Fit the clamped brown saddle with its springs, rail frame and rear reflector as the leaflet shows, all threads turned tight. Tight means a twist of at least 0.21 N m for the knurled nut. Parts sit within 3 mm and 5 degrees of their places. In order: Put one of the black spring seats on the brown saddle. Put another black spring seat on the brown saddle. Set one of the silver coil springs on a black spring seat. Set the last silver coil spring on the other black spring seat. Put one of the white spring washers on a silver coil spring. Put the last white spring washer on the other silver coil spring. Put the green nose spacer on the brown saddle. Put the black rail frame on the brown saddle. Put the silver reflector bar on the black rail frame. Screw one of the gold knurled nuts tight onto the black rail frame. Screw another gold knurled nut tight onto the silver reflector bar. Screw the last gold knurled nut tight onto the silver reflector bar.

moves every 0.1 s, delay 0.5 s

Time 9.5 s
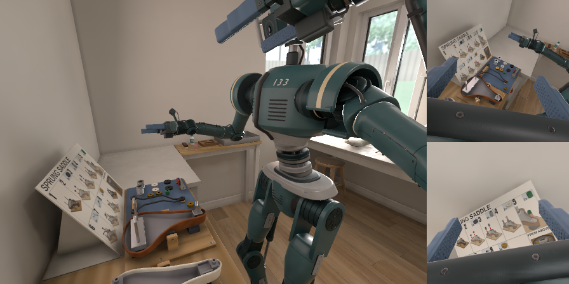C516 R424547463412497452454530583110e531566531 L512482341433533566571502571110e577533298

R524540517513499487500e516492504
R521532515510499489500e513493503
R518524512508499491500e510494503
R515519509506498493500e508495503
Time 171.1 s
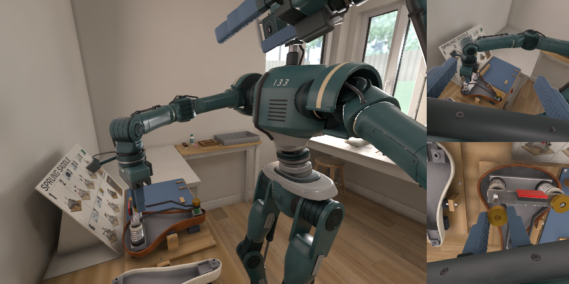C516 R447578370500600500436500577026e471521441 L512482341433533566571502571110e578533298

R496505498
R498506499
R500506499
R500506500
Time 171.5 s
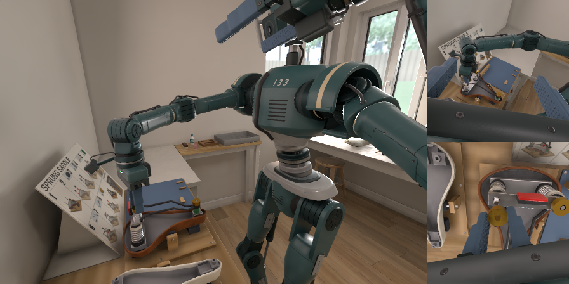C516 R446579369500600500437500577026e472521439 L512482341433533566571502571110e578533298

R500507500
R500506500
R500504500
hold
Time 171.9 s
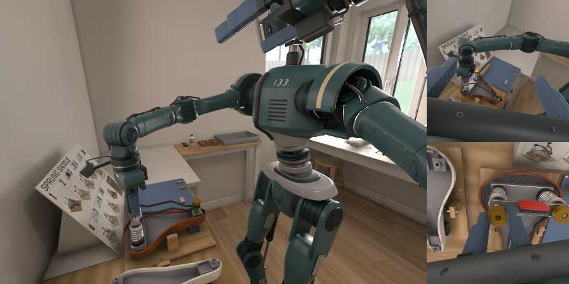C516 R444581368500600500437500577026e474521437 L512482341433533566571502571110e578533298

hold
hold
R500502501500520500500
R500502501500540500500e498499502
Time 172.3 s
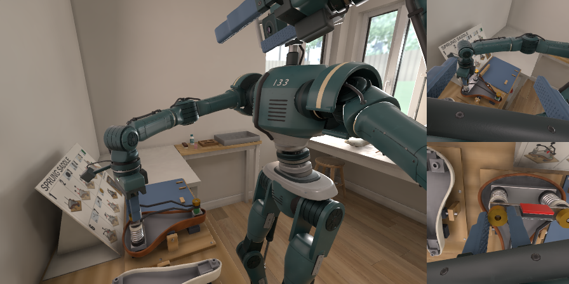C516 R444583368500600500437500577026e474522436 L512482341433533566571502571110e578533298

R500502501501553499500
R500502501501558499500
R500502501501561499500
R500502501501561499500
R500502501501561499500e500500500
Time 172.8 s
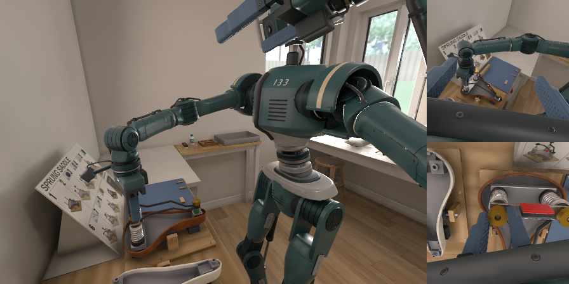C516 R444583367500600500438500579026e474523436 L512482341433533566571502571110e578533298

R500502501501561499500
R500502501501562499500
R500502501501562499500
R500502501501561499500
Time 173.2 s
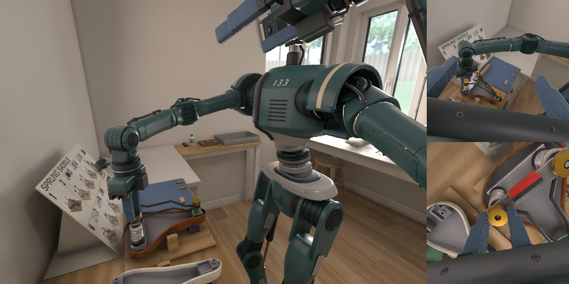C516 R444583368500600500509500600026e474523436 L512482341433533566571502571110e578533298

R499502501501561498500e502501498
R499502501501562498500
R499502501501562499500
R499502501500561499500
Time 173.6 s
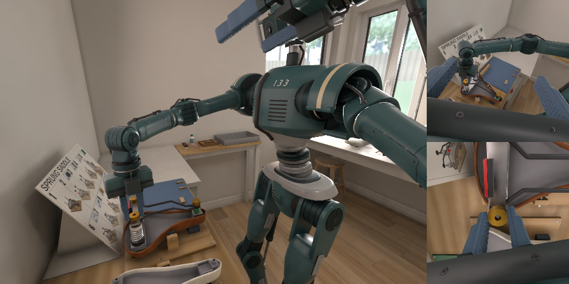C516 R444583368499600499587501549026e474523437 L512482341433533566571502571110e578533297

R499502501500561499500e499501501
R499502501501561499500
R499502501501562499500
R499502501501562499500
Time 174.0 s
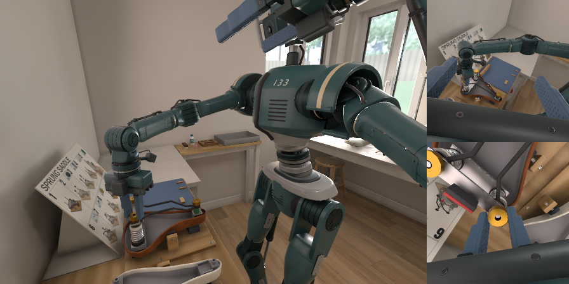C516 R444583368500600500594500466026e475524436 L513482341433532566571502571110e578533297

R499502502501561499500
R499502502501561499500e500502501
R499502502501561500500
R500502502501562500500
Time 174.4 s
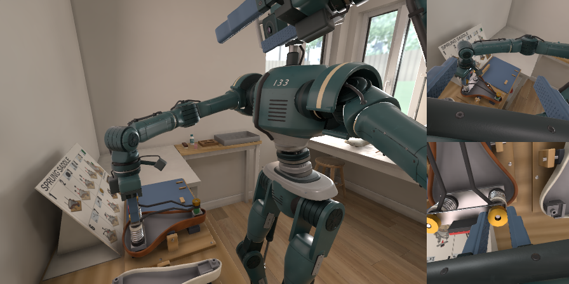C516 R444583367500600500546500411026e475525436 L512482341433533566571502571110e578533297

R500502502501561499500
R500502502501557499500e500501499
R500502502501550499500
R500502502501531499500
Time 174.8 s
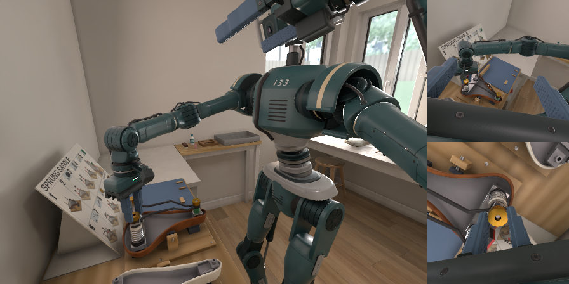C516 R444583367500600499453500412026e475526436 L512482341433532566571502571110e578533297

R500503502501510498510
R500502502501483499505
R500501501500461500500
R500499500500447500500
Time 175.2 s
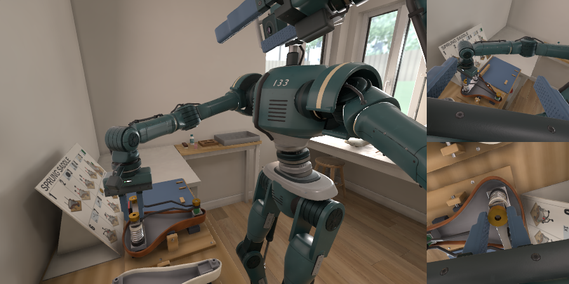C516 R444583367499600499403499477026e475527437 L512482341433533566571502571110e578533297

R500500500500442500500e500496499
R500500500499439500500
R500499500499439500500
R500499500499439501500
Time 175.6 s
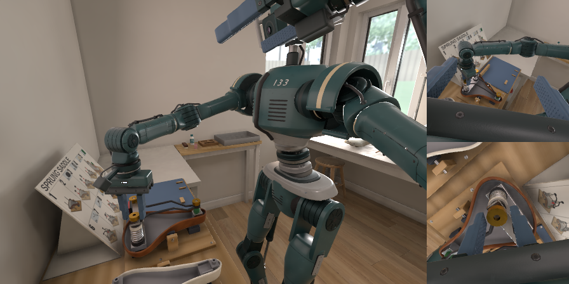C516 R444584368500600500400500501035e475527437 L512482341433533566571502571110e578533298

R500499499499439501500e499496501
R500500500500440500500
R500500500500439500500
R500500500499439500500
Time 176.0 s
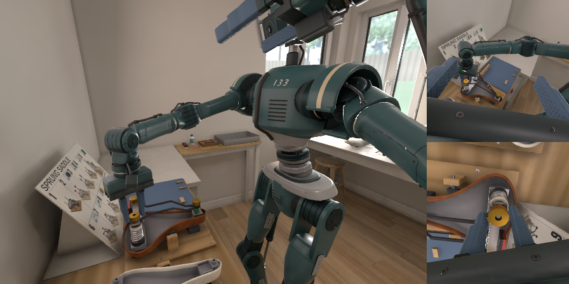C516 R444584368500600500434500425031e475526437 L512482341433533566571502571110e578533297

R500500500499439501500e498497501
R500500500499439501500
R500500500500440501500
R500500500500439500500
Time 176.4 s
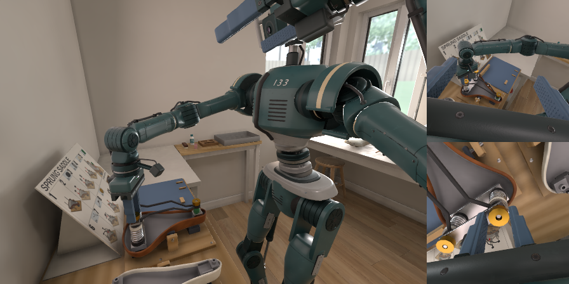C516 R444584368500600500515500401031e475525437 L512482341433533566571502571110e578533297

R500500499499439500500e500497499
R500499500499439500500
R500499500499439501500
R500500500499439501500
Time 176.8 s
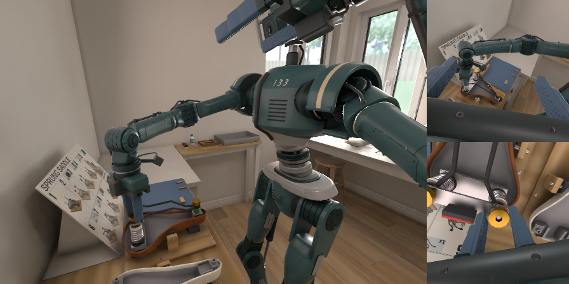C516 R444584368500600500585500448031e474525437 L512482341433533566571502571110e578533298

R500501500499439501500e498495500
R500500500500439501500
R500499500500439501500
R500500500499439500500
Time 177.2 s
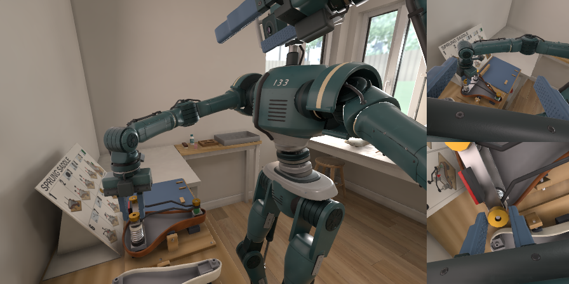C516 R444584368500600500595500531031e474524436 L512482341433533566571502571110e578533298

R500500500499440500500
R500500501499443501500
R500500500500450501500
R500500500500469500500
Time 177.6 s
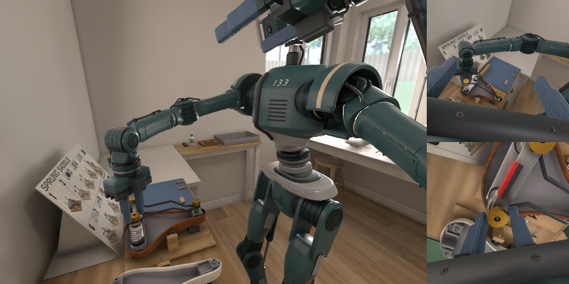C516 R444584368500600500537500593031e474522437 L512482341433533566571502571110e578533298

R500500499500488500500
hold
hold
R500500500500520500484e499497500
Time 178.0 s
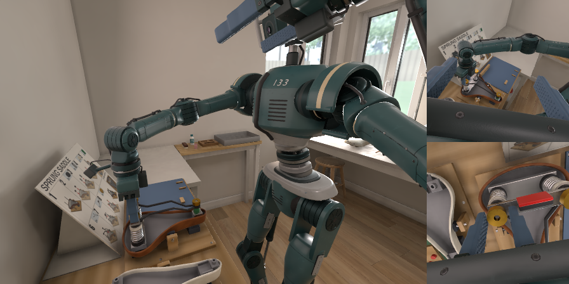C516 R444584368500600500454500589031e474523437 L512482341433533566571502571110e578533298

R500500499500541499500
R500500500500554499500
R499500500501558500500
R499500500501560500500
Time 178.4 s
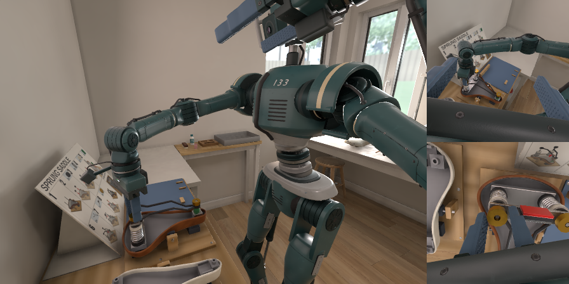C516 R444584368500600500432500573031e474523437 L512482341433533566571502571110e578533298

R499500500501562499500e501498500
R499500500501562499500
R499500501501562499500
R499500501501561499500
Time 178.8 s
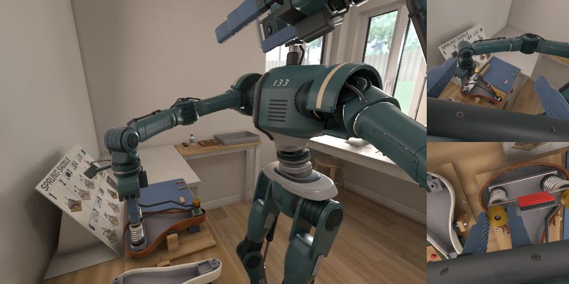C516 R445584368500600500463500593027e474523437 L512482341433533566571502571110e578533297

R499500501501561499500
R500500501501561499500
R500500501501561499500e500499499
R500501501501561499500
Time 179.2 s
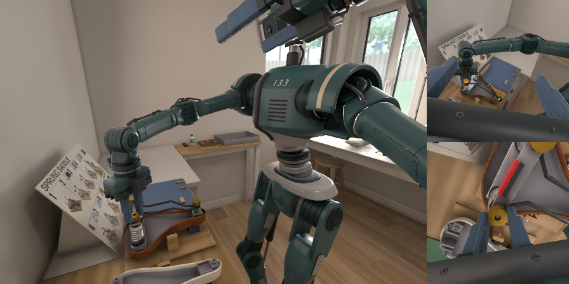C516 R445584367500600500556500583026e474523436 L512482341433533566571502571110e578533297

R500501501501561498500
R500501501501561498500
R500501501501561498500
R500501501500561499500e499501500
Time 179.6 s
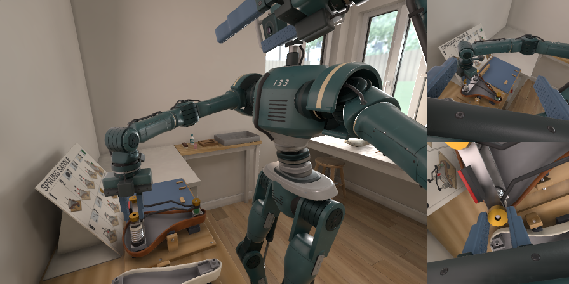C516 R444584367499600499599501511026e474524437 L512482341433533566571502571110e578533297

R500501501500561499500
R500501501501561499500
R500501501501561499500
R500501501501560499500
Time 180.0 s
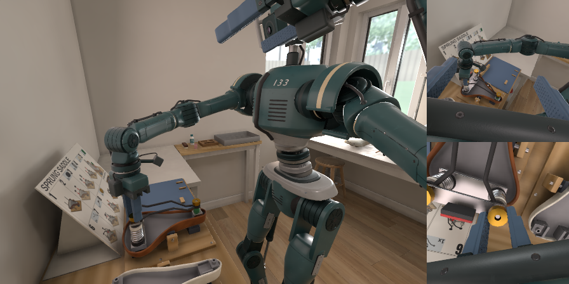C516 R444584367499600500572500431026e475525436 L512482341433533566571502571110e578533297

R500501501501561499500e500501500
R500501500501561499500
R500501500501560499500
R500501500501557499500
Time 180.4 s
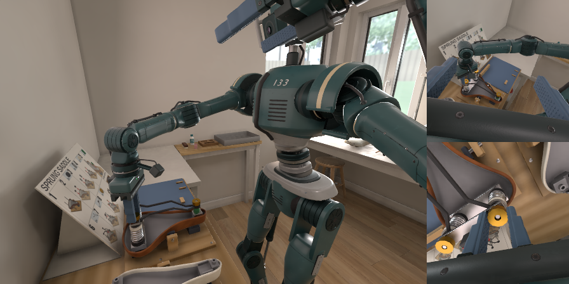C516 R444584367500600500493500400026e475525436 L512482341433533566571502571110e578533297

R500501500501550499500
R500501500501531499500
R500501500500509499510
R500501500500482500505e499496500
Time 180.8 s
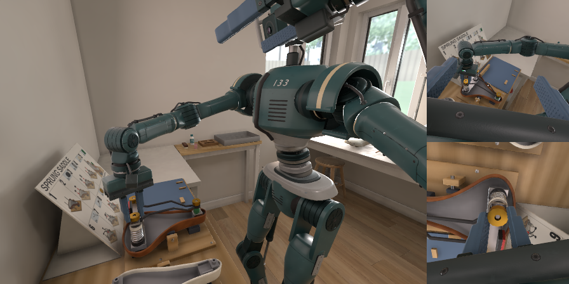C516 R444584368500600499427499432026e475526436 L512482341433533566571502571110e578533297

R500501500500461500500
R500499500500447500500
R501499499499441500500
R500499499499439500500
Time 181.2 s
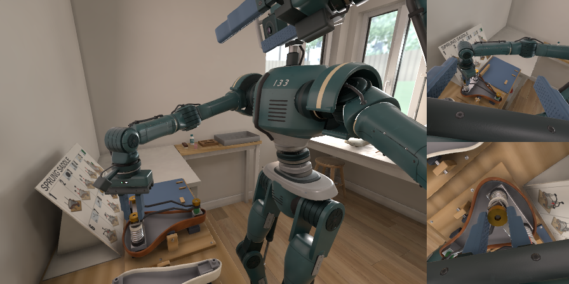C516 R444584368500600500400500503026e476528436 L512482341433533566571502571110e578533297

R500500500499439501500e497495500
R500500500499440501500
R500499500499439500500
R500500500500439500500
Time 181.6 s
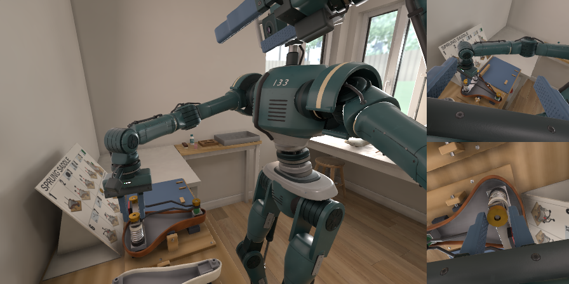C516 R444584368500600500405500469031e475527436 L512482341433533566571502571110e578533297

R500500500500439501500
R500500500499439501500
R500500500499439500500e499496501
R500500500500439500500
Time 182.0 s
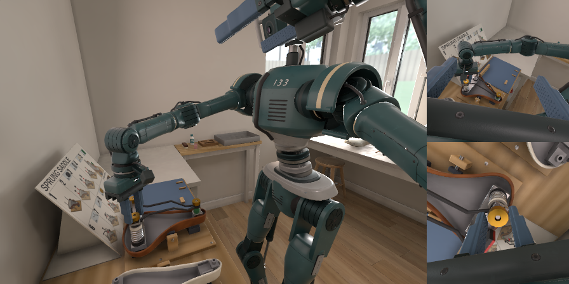C516 R444584368500600500472500404031e475525436 L512482341433533566571502571110e578533297

R500500500500439501500
R500500500499439501500
R500500500499439500500
R500500500499439500500e499496500
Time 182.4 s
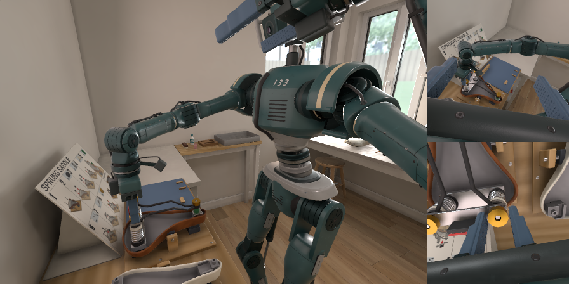C516 R444584367500600500555500417031e475525436 L512482341433533566571502571110e578533297

R500500500500439501500
R499500500499439501500
R500500500499439501500
R500500500499439500500
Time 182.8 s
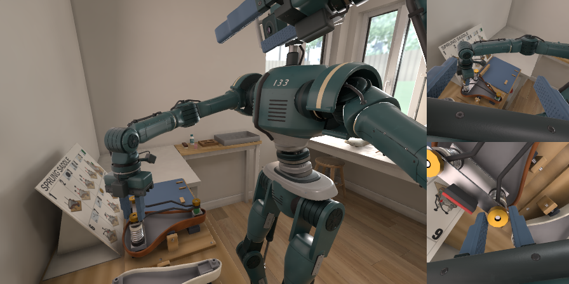C516 R444584368500600500599500489031e475524436 L512482341433533566571502571110e578533297

R500500500500439501500e500496499
R500500500500439501500
R500499500499440501500
R500500500499444500500
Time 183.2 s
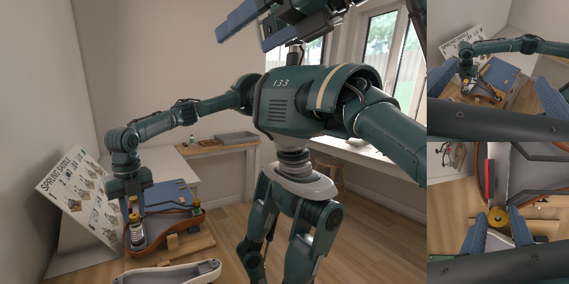C516 R444584368500600500573500569031e474523436 L512482341433533566571502571110e578533297

R500500500500450500500
R500500500500469500500
hold
hold
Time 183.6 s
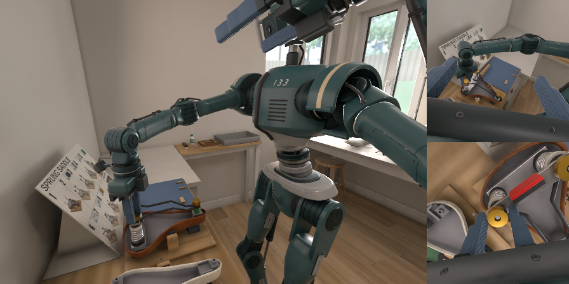C516 R444584368500600500494500600031e474523436 L512482341433533566571502571110e578533298

R500500500500500500500
hold
R500500500500503500484
R500500499500520500500
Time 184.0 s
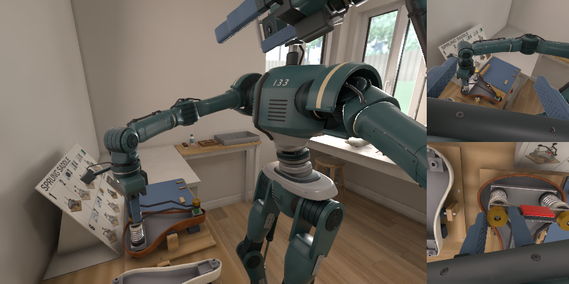C516 R444584368500600500433500575031e475523436 L512482341433533566571502571110e578533298

R500501500500539500500e499499500
R500501499501553500500
R500501500501558500500
R500501500501560500500
R500501500501561499500e500499499
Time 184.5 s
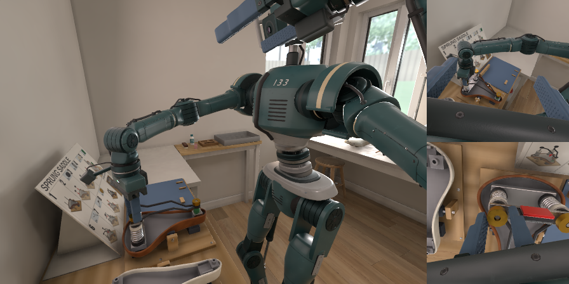C516 R444584368500600500433500574028e474523436 L512482341433533566571502571110e578533298

R500501500500562499500
R500501500501561499500
R500501500501561499500
R500501500501561499500
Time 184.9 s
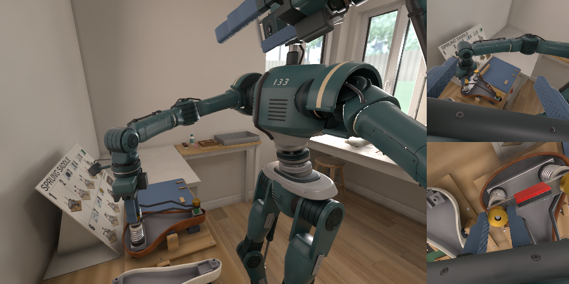C516 R444584368500600500494500600027e475523436 L512482341433533566571502571110e578533298

R500501500501560499500
R500501500501560499500e501499498
R500501500500562499500
R500501500500561499500
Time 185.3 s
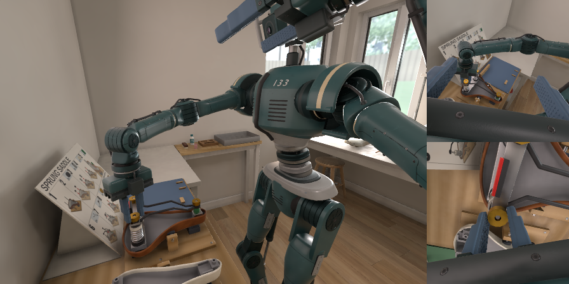C516 R444584368500600500565501576027e474523436 L512482341433533566571502571110e578533297

R500501500500561498500
R500501500500561498500
R500501500500561499500e500501499
R500501500500561499500
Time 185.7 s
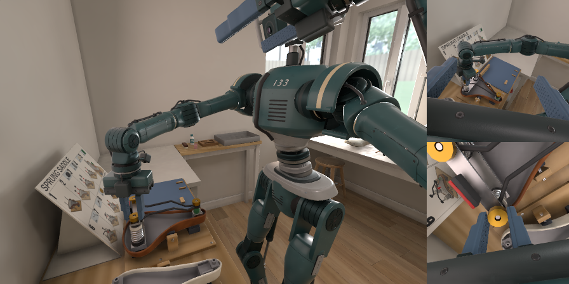C516 R444584367499600500599501489027e475524436 L512482341433533566571502571110e578533297

R500501500500561499500
R500501500500561499500
R500501500501561499500e501500499
R500501500501562499500
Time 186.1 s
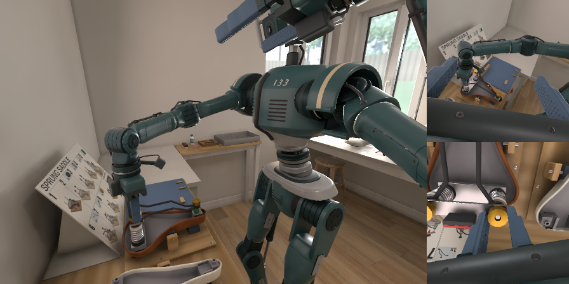C516 R444584367500600500556500417027e475525436 L512482341433533566571502571110e578533297

R500501500501562499500
R500501500501561499500
R500501500501557499500
R500501500501549499500
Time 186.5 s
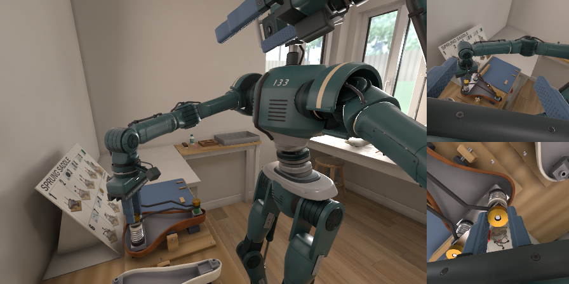C516 R444584367500600500473500404027e475526436 L512482341433533566571502571110e578533298

R500501500501531499500e501498499
R500501500500509499510
R500501500500482500505
R500501500500461500500
